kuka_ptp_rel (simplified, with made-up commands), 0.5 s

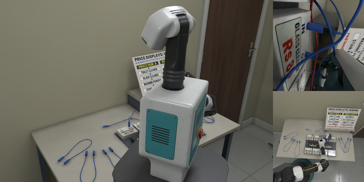R joints -26 54 70 -30 -46 50, 239 -759 66, -31 -82 -48, 93 -37 3, 1, tips 18 34 106, 19 56 108, 7 45 62, -10 43 56, -22 42 51. Torso joints 430. Base. Camera -216 695 899, 38 -82 -42, -90 -43 2

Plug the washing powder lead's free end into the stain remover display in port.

PTP_REL {A1 2.08, A2 -1.70, A3 -2.34, A4 -1.89, A5 1.11, A6 -0.42}
GRIP(0.0)
